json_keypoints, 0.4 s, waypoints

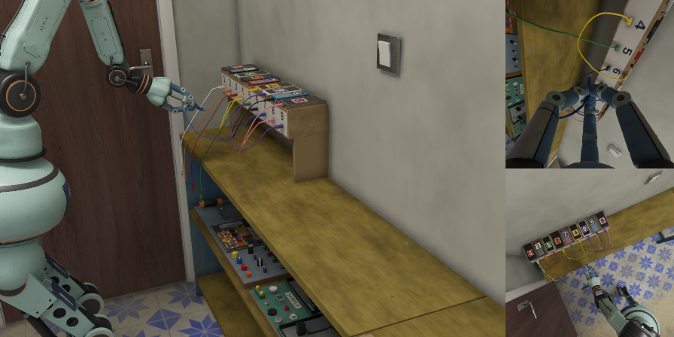R 497 114 977, 85 -10 -51, 48 -25 84, 0, tips 0 -8 148, 6 2 147, -8 4 149. Base. Camera -34 -1595 1460, 37 85 -37, 91 -41 -5
{"arm": {"points": [394.6, 126.1, 1038.0, 492.2, 116.2, 968.1, 501.7, 111.2, 985.0], "thumb": [0.0, -8.1, 148.2], "index": [5.7, 1.9, 147.3], "middle": [-7.5, 4.4, 148.7]}, "base": [0.0, 0.0, 0.000]}

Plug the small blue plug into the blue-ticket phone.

{"arm": {"points": [434.1, 157.7, 1052.2, 539.9, 144.2, 996.4, 544.0, 131.1, 1011.0], "thumb": [0.0, 1.5, 143.4], "index": [-3.7, -2.4, 142.2], "middle": [4.3, -2.6, 141.7]}, "base": [0.0, -0.1, 0.000]}
